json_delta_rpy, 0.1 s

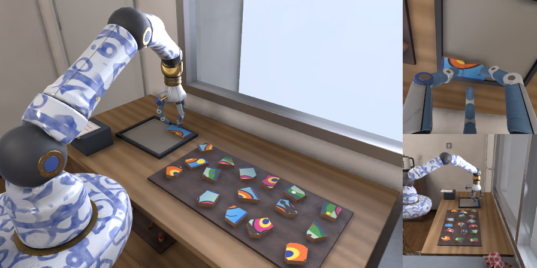R 603 224 59, 0 1 -100, 32 95 1, 46, tips 0 -32 146, 27 15 146, -26 16 146. Base. Camera -54 -512 576, 64 58 -51, 67 -74 -2

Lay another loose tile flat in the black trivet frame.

{"arm": {"position": {"x": -2.2, "y": -16.2, "z": -0.1}, "rotation": {"roll": 0.1, "pitch": 0.1, "yaw": -10.2}, "grip": 0.32, "thumb": {"thumb_x": 0.0, "thumb_y": -2.4, "thumb_z": 0.9}, "index": {"index_x": 4.8, "index_y": 2.4, "index_z": 1.9}, "middle": {"middle_x": -4.8, "middle_y": 2.4, "middle_z": 1.9}}}
